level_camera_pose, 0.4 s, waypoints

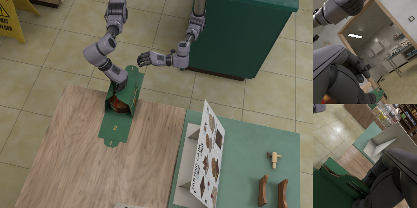R -108 1285 805, -3 99 -14, 98 0 -19, 12, tips 15 19 125, 20 46 124, 5 46 125, -11 46 122, -28 48 110. L -8 1442 1059, -78 63 0, 63 78 1, 30, tips 15 -24 125, 22 -69 126, 5 -69 125, -13 -69 122, -33 -70 109. Base. Camera 1488, 4 87 48, 100 -5 0
R473821451497599486598500481012t500500500i500500500m500500500r500500500l500500500 L498861515422563500563578501030t500500500i500500500m500500500r500500500l500500500 B500500500

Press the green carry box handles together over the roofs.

R475821451497599486598500481000t500502499i500501500m500498499r500501500
